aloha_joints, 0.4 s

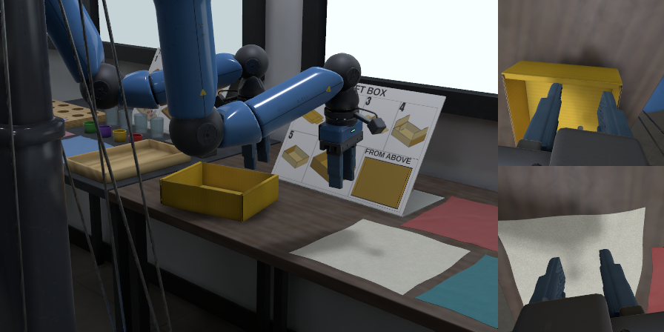R joints 26 -3 114 3 -106 -115, 398 -359 135, 10 0 -100, 100 -1 10, 39. L joints -51 18 88 -4 -102 -41, 397 -143 136, 10 -1 -99, -99 1 -10, 40. Torso joints 757. Base. Camera -770 -973 553, 77 56 -29, 59 -81 1
[-0.882, 0.315, 1.531, -0.077, -1.775, -0.718, 0.43, 0.453, -0.049, 1.990, 0.047, -1.852, -2.003, 0.41, 0.757, 0.000, 0.000, 0.000]

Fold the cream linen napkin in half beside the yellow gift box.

[-0.891, 0.329, 1.505, -0.082, -1.771, -0.710, 0.43, 0.471, -0.042, 1.974, 0.054, -1.847, -2.017, 0.41, 0.757, 0.004, -0.028, -0.019]
